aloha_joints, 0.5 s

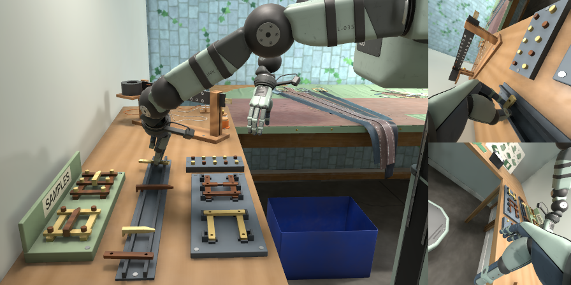R joints 105 77 46 131 31 2 -115, 328 -208 68, -1 0 -100, 36 93 -1, 81, tips 13 -10 103, 18 89 104, 3 90 105, -11 90 102. L joints 88 -9 4 37 -37 -29 -64, 605 -29 33, 21 -2 -98, 6 100 -1, 2, tips 12 -28 105, 14 -49 106, 5 -37 59, -8 -34 52. Torso joints 817. Base. Camera 440 859 399, 3 -94 -34, -100 -3 1
[1.534, -0.159, 0.069, 0.651, -0.654, -0.503, -1.120, 0.03, 0.012, -0.028, 0.105, 0.014, -0.049, 0.106, 0.005, -0.037, 0.059, -0.008, -0.034, 0.052, 1.826, 1.340, 0.806, 2.295, 0.537, 0.031, -2.006, 1.00, 0.013, -0.010, 0.103, 0.018, 0.089, 0.104, 0.003, 0.090, 0.105, -0.011, 0.090, 0.102, 0.817, 0.000, 0.000, 0.000]

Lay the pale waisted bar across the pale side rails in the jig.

[1.787, -0.119, -0.075, 1.165, -0.761, -0.239, -1.221, 0.00, 0.013, -0.032, 0.105, 0.014, -0.046, 0.105, 0.005, -0.037, 0.059, -0.008, -0.034, 0.052, 1.826, 1.340, 0.806, 2.296, 0.537, 0.033, -2.005, 1.00, 0.013, -0.010, 0.103, 0.018, 0.089, 0.104, 0.003, 0.090, 0.105, -0.011, 0.090, 0.102, 0.817, 0.000, 0.000, 0.000]
